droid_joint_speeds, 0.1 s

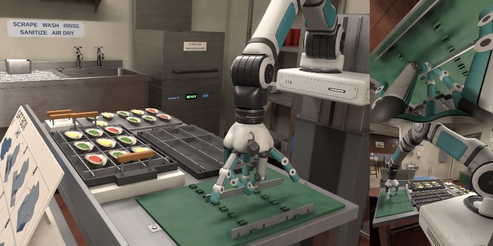R joints -20 55 75 4 49 114, 673 237 41, 1 5 -100, -11 -99 -5, 1, tips 0 -8 147, 111 -36 129, 7 7 144, -6 7 143, -111 -36 130. Torso joints 769. Base. Camera 1217 712 377, -59 -76 -26, -80 60 3

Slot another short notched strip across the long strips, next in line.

[0.08, -0.38, 0.36, -0.13, 0.01, 0.00, 1.00, 0.000, 0.023, -0.010, 0.000, 0.000, 0.000, 0.000, 0.000, 0.000, 0.000, 0.000, 0.000, 0.000, 0.000, 0.000, 0.000, 0.000, 0.000, 0.00]
